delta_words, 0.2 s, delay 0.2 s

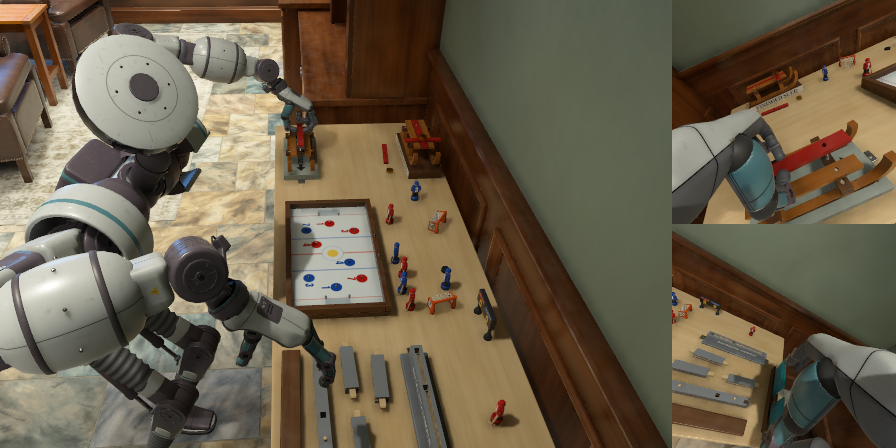R -74 776 585, 0 100 0, 99 0 -16, 119, tips 21 -14 152, 30 130 154, 6 130 155. L -112 1027 1802, 1 98 -18, -99 -1 -10, 7, tips 24 -38 133, 27 -75 136, 9 -55 78. Base. Camera 1127, 1 63 78, 100 -2 0

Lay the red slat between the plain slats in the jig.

R right 0 L left 1 down 10 close 7t501491497i502510495m500500500 B500500500
